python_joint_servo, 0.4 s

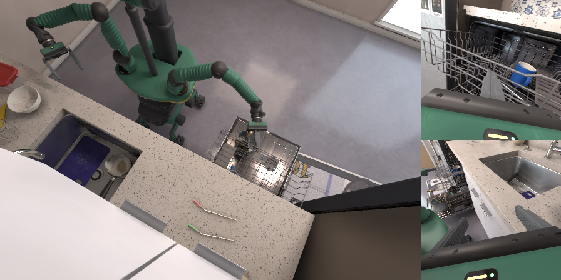R joints 22 -7 -26 101 54 102 66, 371 -244 994, 42 74 -52, 90 -40 16, 110. L joints 101 51 11 81 90 65 48, 257 819 760, 91 40 -14, 40 -92 0, 0. Torso joints 308. Base. Camera 753 723 2000, -32 -13 -94, -41 91 1
right.servo_j([0.377, -0.118, -0.452, 1.761, 0.936, 1.783, 1.153])
right.gripper.move(0.110)
left.servo_j([1.767, 0.895, 0.186, 1.406, 1.579, 1.130, 0.842])
left.gripper.move(0.000)
torso.move(0.308)
base.move(0.000, 0.000, 0.000)

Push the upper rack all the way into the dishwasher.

right.servo_j([0.376, -0.117, -0.452, 1.760, 0.936, 1.782, 1.154])
left.servo_j([1.624, 0.892, 0.259, 1.432, 1.693, 0.960, 0.777])
